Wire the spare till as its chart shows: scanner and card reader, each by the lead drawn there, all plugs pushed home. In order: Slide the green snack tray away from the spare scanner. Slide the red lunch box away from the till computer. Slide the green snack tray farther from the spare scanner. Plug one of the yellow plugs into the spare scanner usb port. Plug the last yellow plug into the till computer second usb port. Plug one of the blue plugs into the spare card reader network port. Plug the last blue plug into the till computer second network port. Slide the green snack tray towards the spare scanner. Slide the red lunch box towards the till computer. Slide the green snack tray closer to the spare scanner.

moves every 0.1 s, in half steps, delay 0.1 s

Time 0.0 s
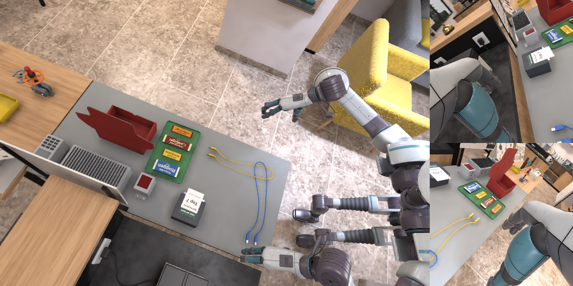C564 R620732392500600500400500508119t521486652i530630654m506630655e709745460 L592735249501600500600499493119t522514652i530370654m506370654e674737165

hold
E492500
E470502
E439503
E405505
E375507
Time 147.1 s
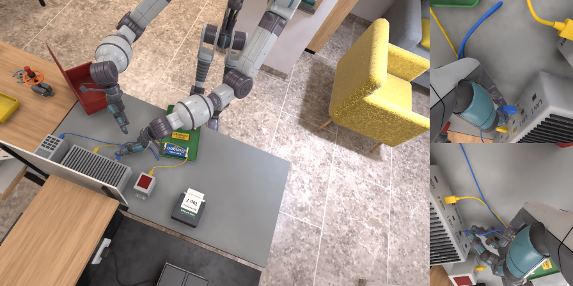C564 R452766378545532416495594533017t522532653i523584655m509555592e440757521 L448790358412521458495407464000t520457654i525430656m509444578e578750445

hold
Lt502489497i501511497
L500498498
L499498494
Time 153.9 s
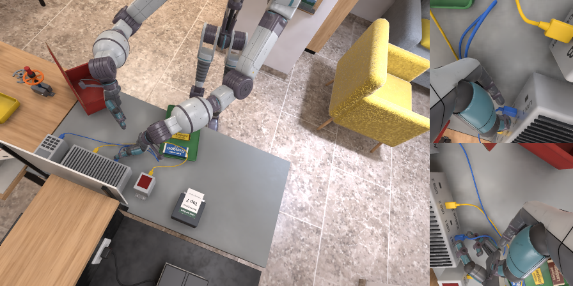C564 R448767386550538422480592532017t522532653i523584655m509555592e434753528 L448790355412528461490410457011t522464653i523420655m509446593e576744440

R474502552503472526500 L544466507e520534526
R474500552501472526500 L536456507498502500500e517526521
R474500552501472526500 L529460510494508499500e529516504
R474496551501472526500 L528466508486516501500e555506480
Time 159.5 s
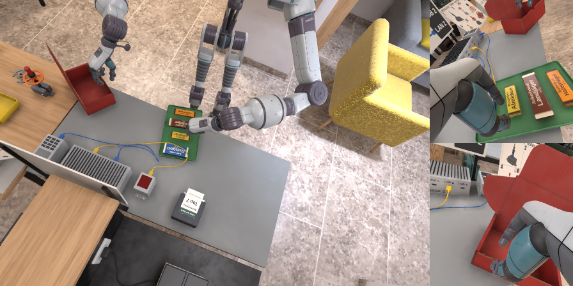C564 R421769443511598485420500440017t522532653i523584655m509555592e415707582 L533776387499599510600501507011t522464653i523420655m509446593e662728426

L519504510485520499500
L514504507490514500500
hold
L502502502498504500500
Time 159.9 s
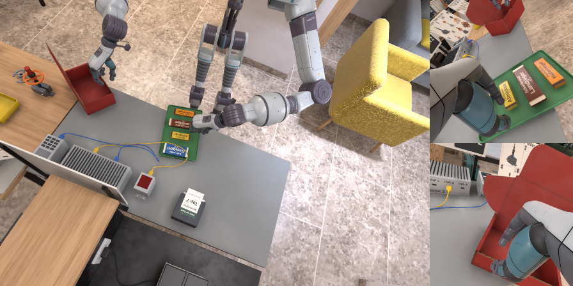C564 R421768443511598485420500440017t522532653i523584655m509555592e415707582 L537778389499600499600500492011t522464653i523420655m509446593e666727428

hold
hold
hold
Lt499505501i500492501m499500505
Lt499520503i499476503m499498523
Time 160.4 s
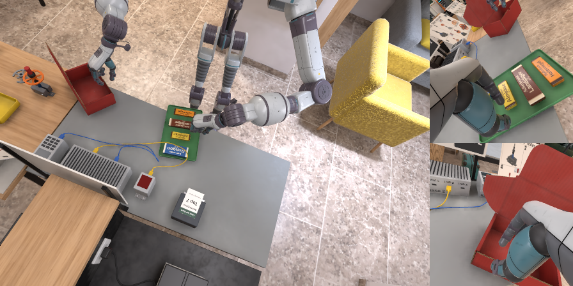C564 R421769443511598485420500440017t522532653i523584655m509555592e415707581 L537778389499600498600501490011t522464653i523420655m509446593e666727428

Lt499537502i502463501m497473550
Lt500541498i505463498m497433553
Lt501530496i507475496m499437534
Lm500458509
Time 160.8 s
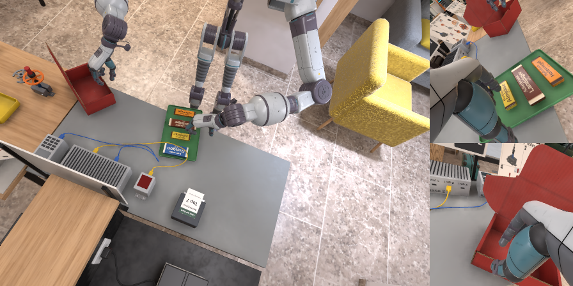C564 R421769443511598485420500440017t522532653i523584655m509555592e415707581 L537778389499600498600501491095t521504654i527378656m505401653e666727428

Lm501480500
hold
hold
hold
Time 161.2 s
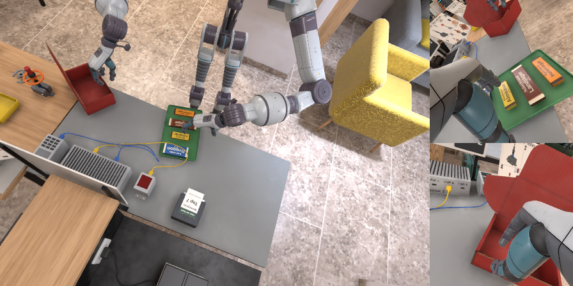C564 R421769443511598485420500440017t522532653i523584655m509555592e415707581 L537778389499600498600501491119t522513652i530371654m506370655e666727428

Rt499497501i500503500m500500502
Rt499486503i500516502m499501517
Rt499470502i502528501m498520544
Rt501466500i505536499m497559556
Rt501469496i505528497m498570540
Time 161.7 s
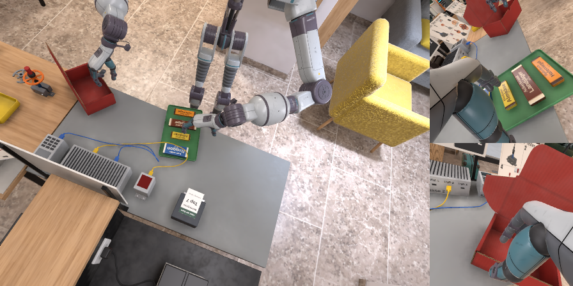C564 R421769443511598485420500440041t521518656i523601657m507557615e415707581 L537778389499600498600501491119t522514652i530371654m506370655e666727428

Ri505516497m500545515
Rm500523501
Rm500510499
hold
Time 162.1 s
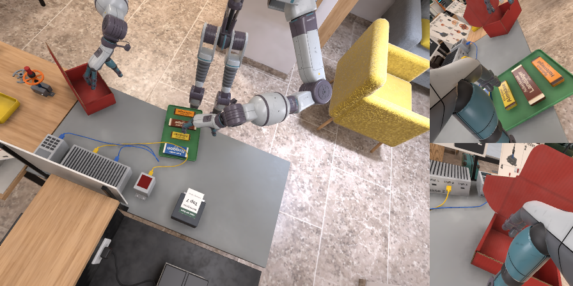C564 R421769443511598485420500440118t522488652i529629654m506623655e415707581 L537778389499600498600501491119t522514652i530371654m506370655e666727428

Rt500499500
Rm500501500
hold
hold
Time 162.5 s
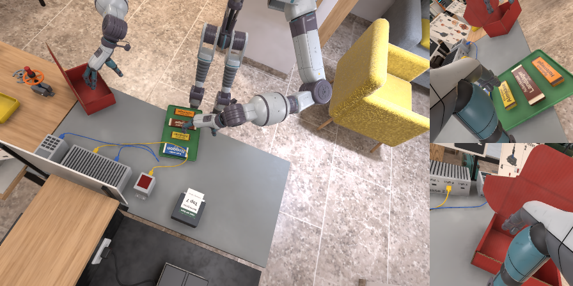C564 R421769443511598485420500440119t521486652i530629654m506630654e415707581 L537778389499600498600501491119t522514652i530371654m506370655e666727428

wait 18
Rt500501500i500498500m500498500 Lt500494502i500504501m500501500
Rt500505501i500495500m500494500 Lt500490502i500507501m500505500
Rt500508501i500493500m500491500 Lt500488501i500509501m500508500
Rt500510501i500494499m500490500 Lt500489500i500510500m500510500
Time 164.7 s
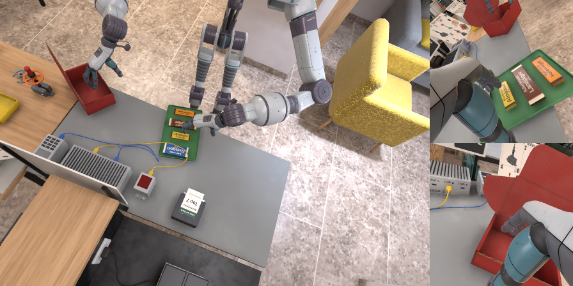C564 R421769443511598485420500440114t522489652i529621656m506626654e415707581 L537778389499600498600501491111t522506654i530377655m506373655e666727428

Rt500510500i500495498m500490500 Lt500491500i500510500m500510500
Rt500510500i500494499m500489500 Lt500491500i500510500m500511500
Rt500510500i500492500m500489500 Lt500496500i500509500m500511500
Ri500494500m500495500 Lt500497500i500504500m500510500
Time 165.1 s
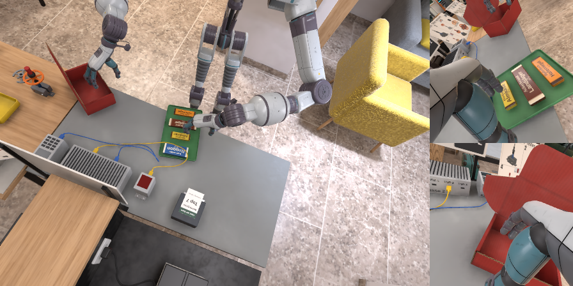C564 R421769443511598485420500440090t522502653i529614654m506613654e415707581 L537778389499600498600501491085t522494654i530390655m506387655e666727428

Rt500506500i500495500m500495500 Lt500497500i500503500m499504500
Rt500501500i501500500m500499500 Lm499503500
Rt500506500i500496500m500497500 Lt500497500
Rt500502500i500497500 Lt500494500i500504500m500504500
Rt500505500i500496500m500498500 Lt500501500i500500499m501500500
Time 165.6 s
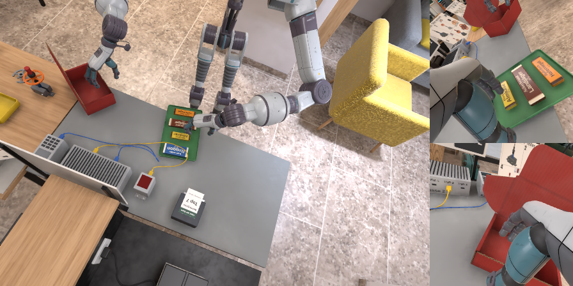C564 R421769443511598485420500440076t522511653i530607655m506607654e415707581 L537778389499600498600501491075t522490654i530394655m505394655e666727428

Rt500499500i500499500 Lt500499500i500501500m500501500
Rt499501500i500499500 Li500501500m500502500
Rt499504500i500496500m500496500 Lt500496499i500505500m500506499
Ri500492500m500492500 Lt500493500i500508500m500509500
Rt500505500i500495500m500490500 Lt500490500i500510500m500510500
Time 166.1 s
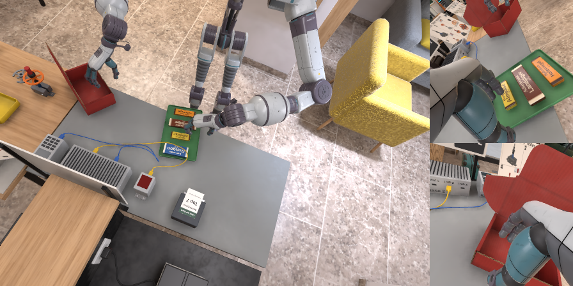C564 R421769443511598485420500440071t521513653i530604655m506605654e415707581 L537778389499600498600501491069t522487653i530398655m506398655e666727428

Rt500504500i500495500m500495500 Lt500489500i500511500m500510500
Rt500504500i500496500m500496500 Lt500490500i500511500m500511500
Rt500504500 Lt500491500i500511500m500511500
Rt501500500i500499500m500500501 Lt500490500i500505500m500505500
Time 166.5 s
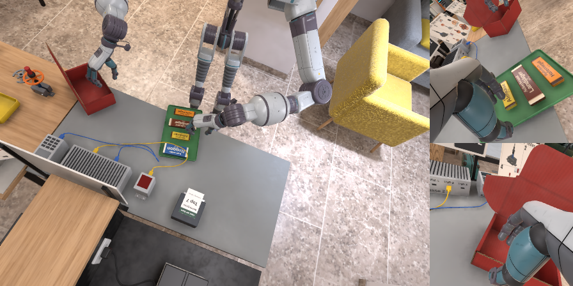C564 R421769443511598485420500440057t521518653i530596655m506596654e415707581 L537778389499600498600501491044t522475653i530411655m506411655e666727428

Rt500505500i500496500m500498500 Lt499496500i500505500m500504500
Rt500502500i500499500m500499500 Lt500494498i500506499m500504499
Rt500505500i500497500m500498500 Lt499500500i500501500m500501500
Rt500499500i500501500m500501500 Lt500498500i501500500m500501500
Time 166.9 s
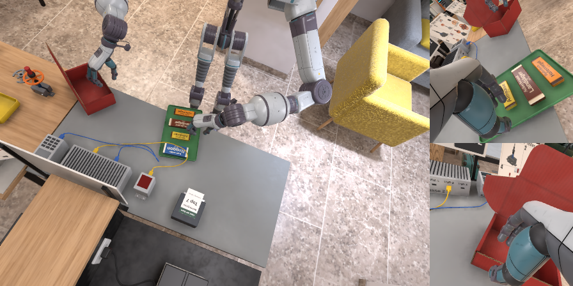C564 R421769443511598485420500440051t521522653i530593655m506594654e415707581 L537778389499600498600501491028t522467653i530419655m506419654e666727428

Rt500499500m500501500 Lt501489498i500507498m500504499
Ri500502500 Lt500500501i500501500m500500501
L500502500t500501501i500498501m500499501
R500512498 L502516500m500498500
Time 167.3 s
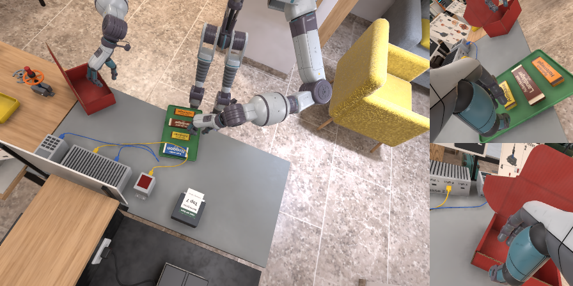C564 R421769443511598485420500440052t521522653i530594655m506594655e415707581 L537778389499600498600501491017t522460652i530424653m506422654e666727428

R497526497 L504534499t500501500
R497534497e499504494 L506544499
R498530498e502506498 L505540497
R498528500500502500500e502506498 L503536497
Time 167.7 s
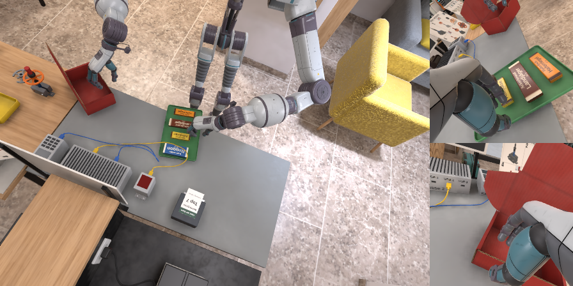C564 R420773443511598485420500440052t521522653i530594655m506595655e415708581 L538783389499600498600500490024t522464653i530419655m506420654e666729429

R500526500 L502532498
R500526500 L500532500
R500526500 L500534500
R500526500 L500532500e498506502
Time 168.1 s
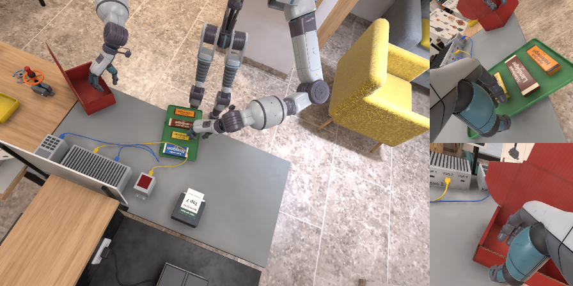C564 R420778442511598485420500441052t521522653i530594655m506595655e416710580 L538790389499600498600501490025t522465653i530419655m506420654e666732431

R500524500 L500528500
R500516500 L502518500
L500508500
hold
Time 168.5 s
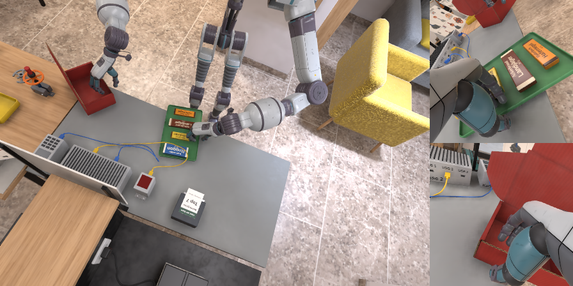C564 R420783443511598486420500441052t521522653i530594655m506595655e416711580 L538796389499600498600500490025t522465653i530419655m506420654e665733432

hold
Rt500502500i500499500m500499500 Lt500498500i500503500
Rt500505500i500495500m500495500 Lt500494500i500506500m500504501
Rt500505500 Li500506500
Rt500505500i500495500m500495500 Lt500495500i500507500m500505500
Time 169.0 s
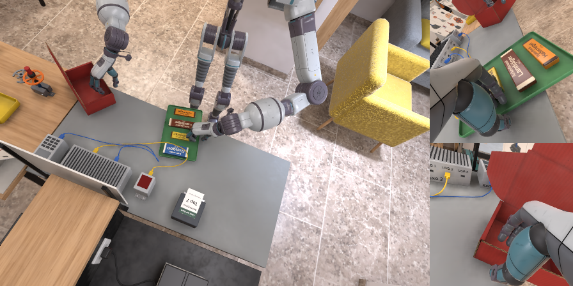C564 R420783442511598485420500441049t522524653i530593655m506593655e416712580 L538796389499600498600501491021t522462653i530422655m506420654e665733432

Rt500504500i500495500m500495500 Lt500495500i500507500m500506500
Rt500504500i500495500m500495500 Lt500495500i500507500m500506500
Rt500504500i500495500m500495500 Lt500495500i500507500m500506500
Rt500504500i500495500m500495500 Lt500495500m500506500
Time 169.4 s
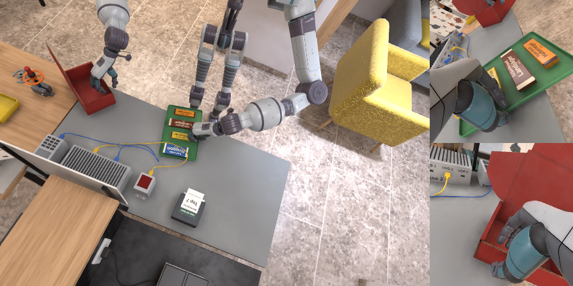C564 R420783443511598485420500441036t522529653i530586655m506586655e416712580 L538796389499600498600501491006t522456653i530431655m506428655e665733432

Rt500504500i500495500m500495500 Lt500495500i500503499m500506500
Rt500504500i500495500m500495500 Lt500493497i499507497m500502498
Rt500505500i500495500m500495500 Lt501485494i499513495m500503497
Rt500505500i500495500m500495500 Lt502477490i499518493m500505496
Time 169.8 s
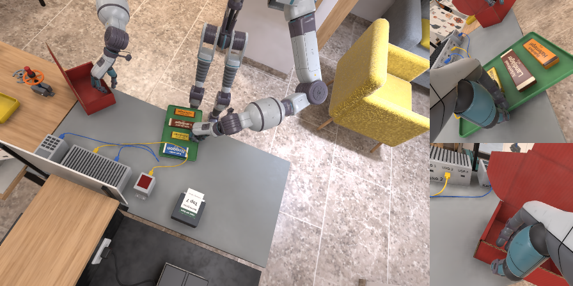C564 R420783443511598485420500441026t522534653i529579655m506580655e416712580 L538796389499600498600501491000t522453654i530434655m506434655e665733432

Rt499505500i500495500m500495500 Li499517493
Rt499505500i500495500m500495500 Li499518493
Rt500505500i500494500m500495500 Lt502488496i499513495m501501500
R500500500t500505500i500494500m500495500
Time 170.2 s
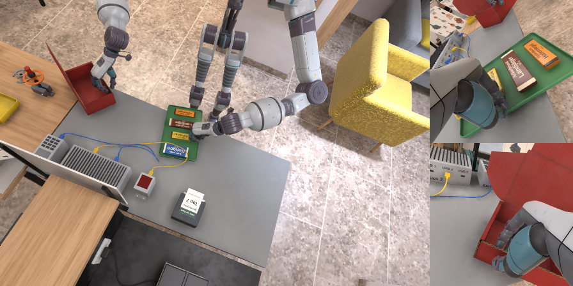C564 R420783443511598485420500441013t521540653i529573655m506573655e416712580 L538796389499600498600501491000t521445650i530437655m506437652e665733432

Rt500505500i500494500m500495500 Li498513494
Rt500505500i500495500m500495500 Lt503488495i499514494m500502499
R502500498t500505500i500498500m500496500 L502506498t503487495i499516494m500503499
R516500490500494500500t500503499i500496499m500499499 L497506484500502500500t503486495
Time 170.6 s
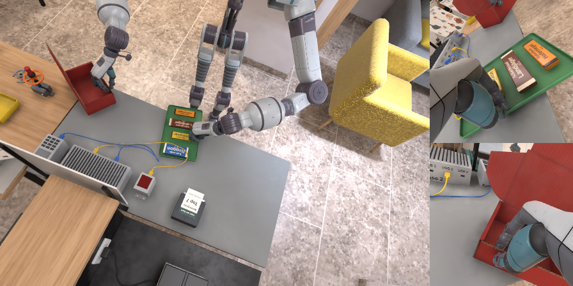C564 R420783443511598485420500441001t521545654i529567655m506567655e416712580 L538796389499600498600501491000t520445651i530435655m506436652e665733432

R533500483500488500500t501512496i500491497m500497498e486490481 L492506471500506500500i499517493
R546500476500484500500t502520492i500485494m500494496e482490473 L489506459500508498500t504484493m500503498
R551500473500482500500t503523491i499483493m500493497e481490469 L489506457500508498500
R555500470500482498500e483496469 L489506459500508500500i497517493m500504499
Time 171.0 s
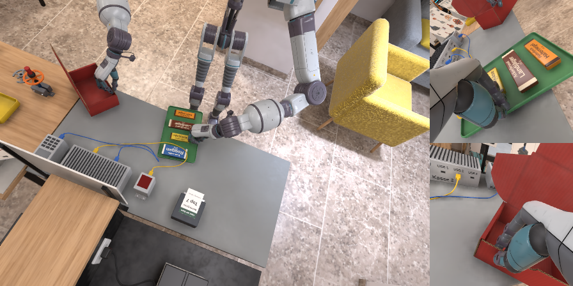C564 R426783440511598486424500435000t522547653i530566655m506566654e414710577 L537795385499600498599500487000t521445651i532436655m506437652e662732429

R555498470500482498500t502523491i499483493m501493497e482494463 L489506459500506500500t503484494m500504499
R555500472500482500500e481494459 L488506462500506500500t503485494
R555498472500480500500 L489506459500508500500i497517493
R546502476500484498500 L490506463500508500500t503487496i497515494m500502499
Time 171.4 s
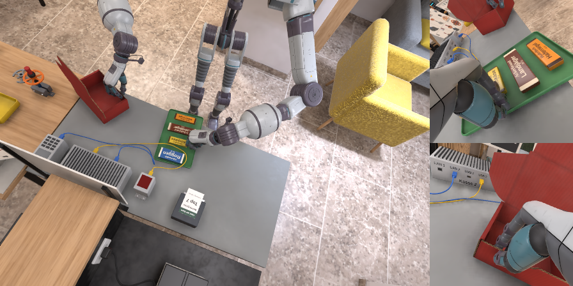C564 R437783434513598488432500426000t522548653i531565655m506565654e411709569 L535795377499600498599500483000t520445651i531437655m506437653e656731426

R535500480500488498500 L491506465500506500500t503487495
R520500490500492498500 L493506477500504498500t504486495i499517493m501503499
Lt504484494i500518493
Lt504483493i500519492m501504498
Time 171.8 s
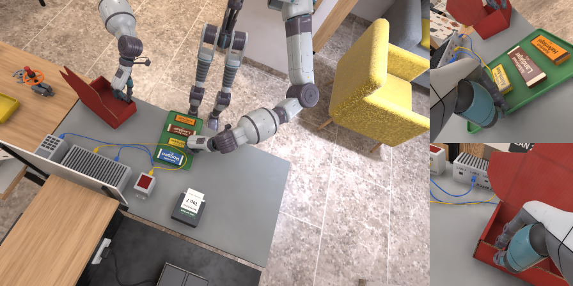C564 R445783431514598489440500420000t522547653i532565655m506565654e409709563 L533795370499600498598500479000t519445651i529435655m506437653e650730423

hold
hold
Lt503487496i495512495m500503499
Lt501498499i496501498m500499500
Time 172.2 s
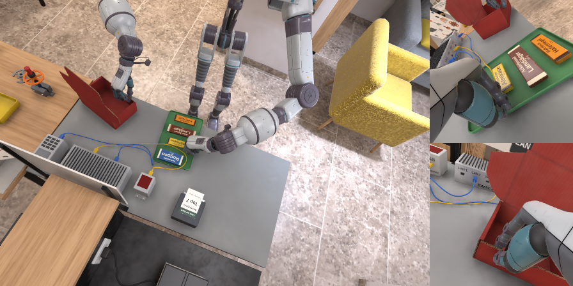C564 R445783431515598489440500420000t522547653i532565655m506565654e409709564 L533795370500600498598500478000t521445651i535439655m506437653e650730423

Lt501506501i498494500m500496501
L500508500t501511502i499493500m500493501
Lt501514502i499491500m500490501
Lt501519503i499491500m500491501
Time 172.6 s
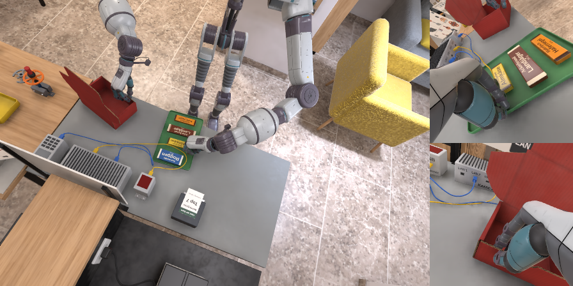C564 R445783431515598489440500420000t522547653i532565655m506565654e409709564 L533795370500600498598500478000t520447651i531432655m506433654e650730423

Lt501518502i499494500
Lt501508501
L500498500500500502500t500498500
L500500502501500506500t500494500
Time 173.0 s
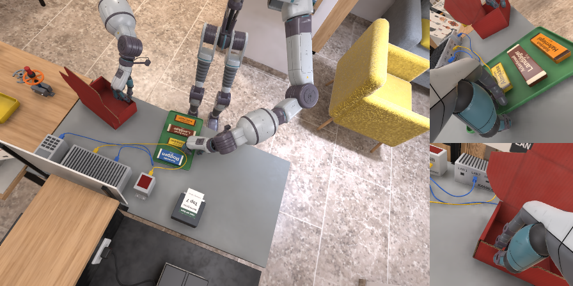C564 R445783430515598489440500420000t522547653i532565655m506565654e408709564 L533796370500600498598500478022t522466654i530424655m506424655e650730423

L503502505502502510500
L505502505504502511500
L507502505504502511500
L505502505504500511500
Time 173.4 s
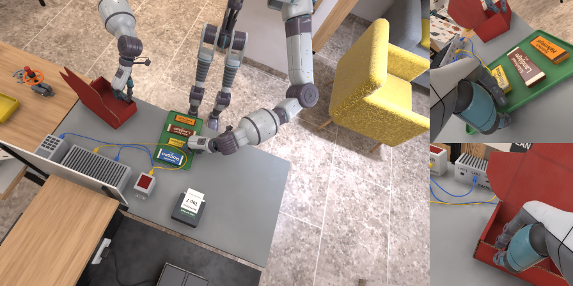C564 R445783431515598489440500420000t522547653i532565655m506565654e408709564 L533796371494600500597506477016t522461654i530424655m506424655e651732425

Rt503524491i497483492m500494497 L504504507504500511500
L503500505502502512500
L505502505502502512500
L505502505505500513500
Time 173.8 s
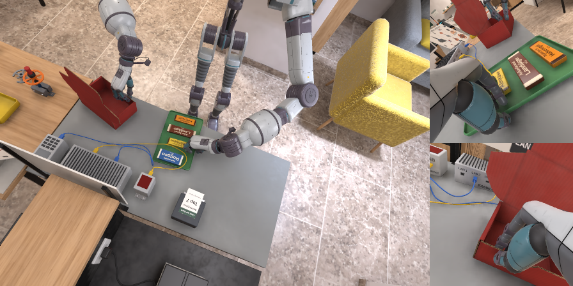C564 R445783430515598489440500420000t521547653i529565655m506565654e408709564 L534796372486599502596514477016t522461654i530424655m506424655e654735428

L505504505504500511500
L505502505504502511500
L505504505504502511500
L503504503
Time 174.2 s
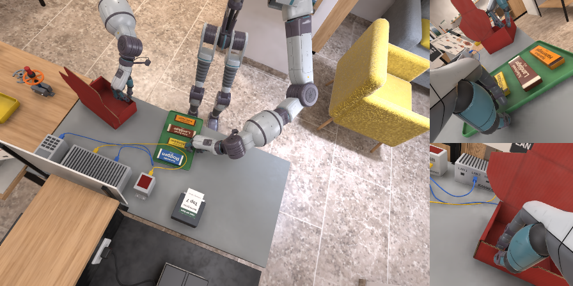C564 R445783430515598489440500420000t521548653i528565655m506566654e408709564 L534796373478597505595523477016t521460654i530424655m506424655e655737431

hold
Lt501501500
hold
Lt501499500i500502500m500502500
Lt501495500i500506500m500505500
Lm500505500
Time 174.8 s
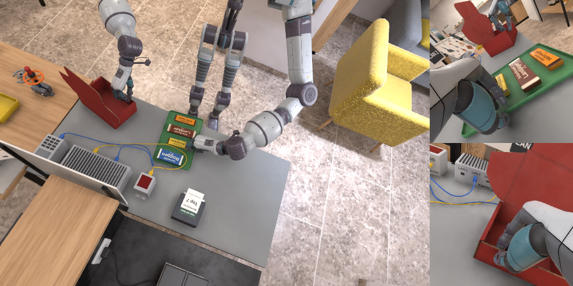C564 R445783431515598489440500420000t521548653i528565655m506566654e408709564 L535796373475597506594526477015t521460653i530424655m506425655e656739432

Lt500495500i500506500m499506500
Lt500496500i500506500m499506500
Lt500501500i500506500m500506500
Lt500497499i500503499m500500499
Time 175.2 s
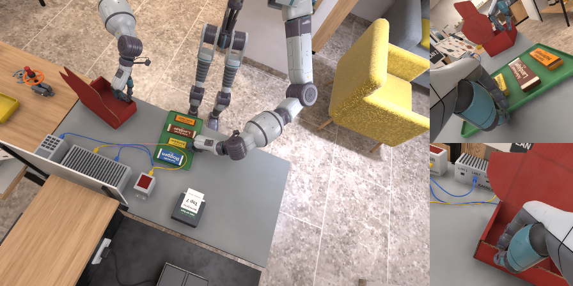C564 R445783431515598489440500420000t521548653i528565655m506566654e408709564 L535796373475597506594526477002t521454653i530432655m505432655e656739432

Lt501491497i500505497m501500498
Lt502485495i499507496m500502498
Lt502485495i499508496m500503498
Lt501486495i499510496m500504498
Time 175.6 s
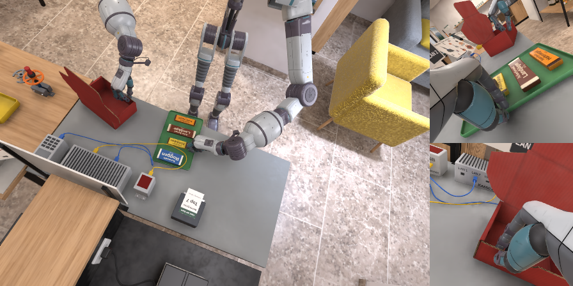C564 R445783430515598489440500420000t521548653i528565655m506566654e408709564 L535797373475597506594526477000t522452652i530434654m506433654e655739432

R502500500
R516500490500496500500 L496498491500502500500
R535500480500490500500 L494498481
R549500469500486500500e493512457 L492500473500504500500
R554502466500486500500e496518452 L492500473
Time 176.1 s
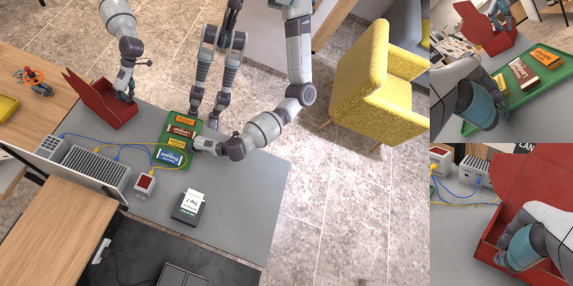C564 R448783429515598489442500418000t521548653i528565655m506565654e408710561 L534797372475597506594526476000t521452652i529434654m506434653e654738431

R554500466500484500500e501526455 L490498471500504500500
R555500468500484500500e505532458 L492498473
R553502468500484498500 L491500475500502500500
R550498465500486498500 L492498473498502500500
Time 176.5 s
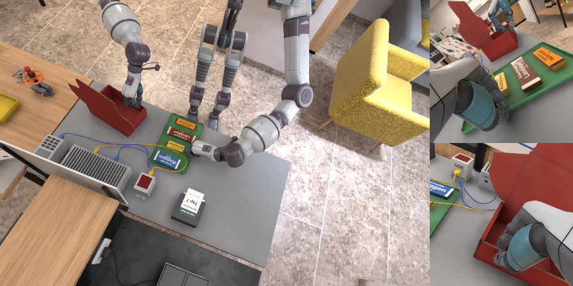C564 R460783422515598491452500413000t521548653i528565655m506565654e408716551 L532797366475596508593526474000t521452652i529434654m506433653e648737428

R540500465500488498500 L492500471500504500500
R531500465500490498500 L492500473e473486481
R522500467500492500500 L492498473500502498500
R516500468500494500500 L493498475498502498500
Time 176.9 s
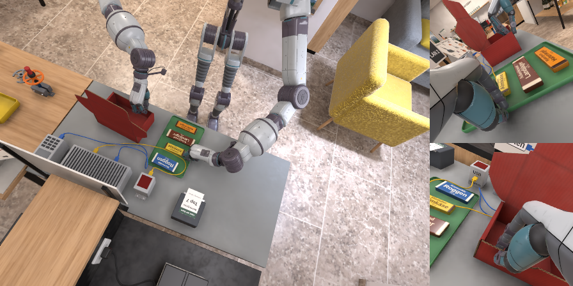C564 R468783415517598492459500409000t521548653i528565655m506565654e411723543 L531797361475596508592527472000t521452652i529435654m506433654e642736425

R514500468500494500500 L494498483i500508497m501506498
R514500468500496498500 L499500494500500500500
R512500469500496498500
R510500471500496500500
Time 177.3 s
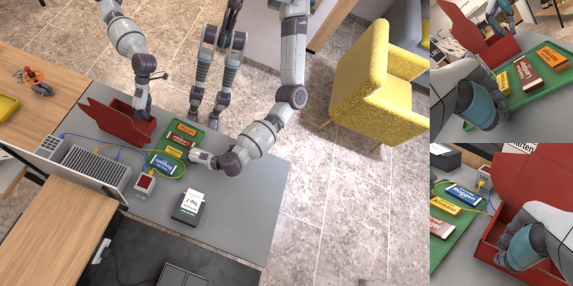C564 R471783408517598493463500407000t521548653i528565655m506565654e413728537 L530796357475597508592526470000t521452652i529435654m506433654e639734423

R508500482
hold
Lm500507496
R498500500
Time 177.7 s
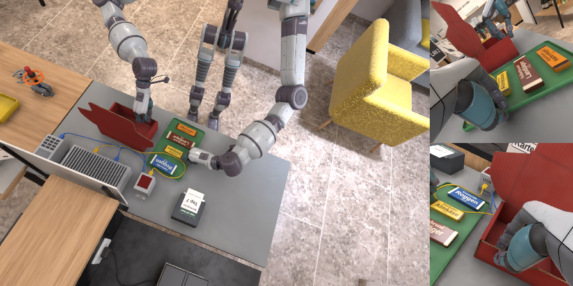C564 R473783404517598494465500406000t521548653i528565655m506565654e415731533 L530797357475597508592526471000t521452652i529435654m506433654e639734423

hold
hold
Rt502513496i501490497m500497499 Lt501492498i500504499m500504499
Rt500501500i500499500m500499500 Lt500499500i500501500m500501500
Rt500499500i499500500m500501500 Lt500501500i500499500m500499500
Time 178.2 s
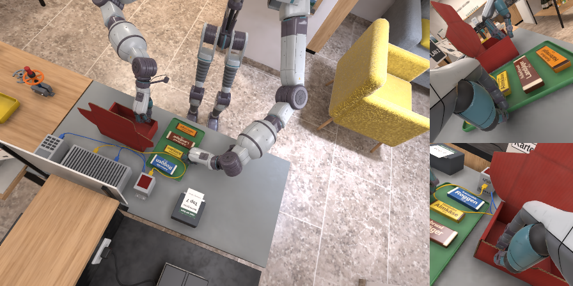C564 R473783404517598494465500406000t521547653i528565655m506565654e415731533 L530797357475597508592526471000t521452652i529435654m506433654e639734423

Ri499501500
Rt500500499i500501499m500501499 Lt500500499i500499499m500499499
Rt500500499i500501499m500501499 Lt500501500i500499500m500499500
Rt500496500i500505499m500505500 Lt500504500i500495500m500495500
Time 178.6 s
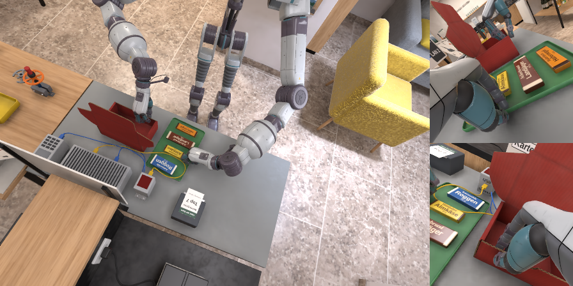C564 R473783404517598494465500406001t521545653i528567655m506567654e415731533 L530796357475597508592526471001t520454653i529433654m506432654e639734423

Rt500492500i501511500m500509501 Lt501508500i500491500m500492500
Rt500489500i501512500m500511501 Lt501506500i500492500
Ri501510500m500510500 Lt501505501
Rt500496500i501505500 Li500498501m500499501
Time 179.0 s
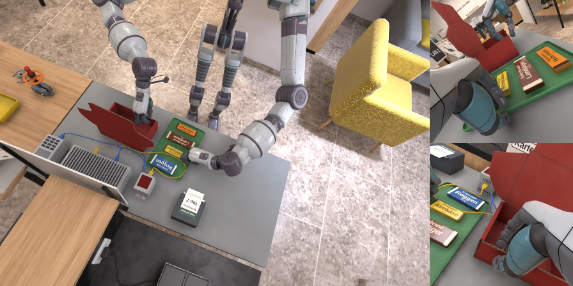C564 R473783404517598494465500406018t521538653i529577654m506576654e415731533 L530796357475597508592526471014t521460652i529426654m506424654e639734423

Rm500503500 Lt500503501
R500492500 L500492500t500504501
R500474500 L500474498
R500458500 L500456498t500502501
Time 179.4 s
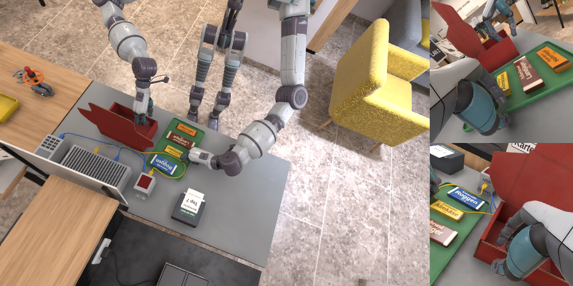C564 R473783404517598494465500406027t521534653i530581654m506582654e415731533 L530796357475597508592526471018t521462653i529424655m506423655e639734423

R500452500 L499446496t500498500
R499452504 L499444494t500500499i500497500m500497500
R496452509 L493440485t500504500i500493500m500493500e502472481
R488450521t500497500i500504500m500504500 L488438472t500509500i500490500m500490500e488464474
